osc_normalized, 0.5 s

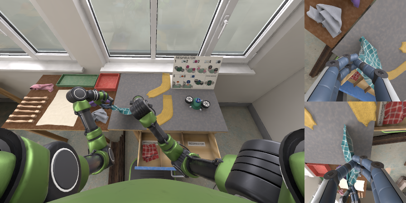R 444 113 963, 16 26 -95, -99 1 -16, 0, tips 0 -4 146, 12 2 147, -12 2 147. L 483 300 950, 9 -10 -99, 60 -79 14, 0, tips 0 3 143, 12 -2 146, -12 2 146. Base. Head 0 57. Camera 103 2 1601, 54 0 -84, 0 -100 0

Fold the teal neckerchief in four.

[-0.011, -0.023, 0.192, -0.030, -0.046, 0.000, 1.00, 0.000, 0.000, 0.000, 0.000, 0.000, 0.000, 0.000, 0.000, 0.000, -0.084, 0.031, 0.205, -0.026, -0.037, 0.152, 1.00, 0.000, 0.000, 0.000, 0.000, 0.000, 0.000, 0.000, 0.000, 0.000, 0.000, 0.000, 0.000, 0.000, 0.000]
